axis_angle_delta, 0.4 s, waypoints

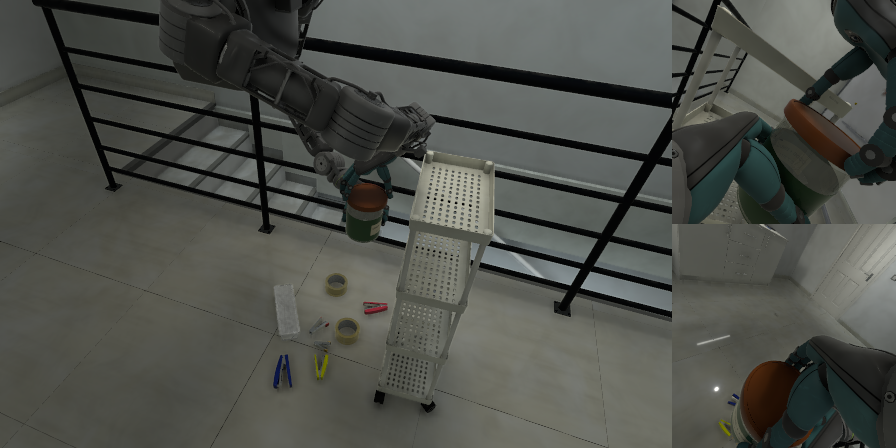R 317 -10 809, 3 -7 -100, -90 -43 0, 96, tips 16 -13 123, 21 106 123, 3 105 125, -13 101 122. L 317 -3 726, 32 -88 -35, -94 -33 -4, 92, tips 14 11 123, 21 -100 126, 4 -93 126, -13 -96 122. Base. Camera 530 -891 1491, -24 72 -66, 94 34 3

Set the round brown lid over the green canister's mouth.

right position: -0.2 0.0 -0.6; rotation: 0.56 0.83 0.01 0.5; gripper: 8.8; thumb: -0.2 1.8 0.3; index: -0.1 -0.7 0.2; middle: 0.0 -1.1 0.1; ring: 0.0 -0.4 0.0
left position: 0.0 0.0 0.0; gripper: 7.7; thumb: 0.3 -4.6 0.2; index: -0.1 2.7 0.3; middle: 0.0 1.1 0.0; ring: 0.0 0.0 0.0
base: 0.0 0.0 0.0
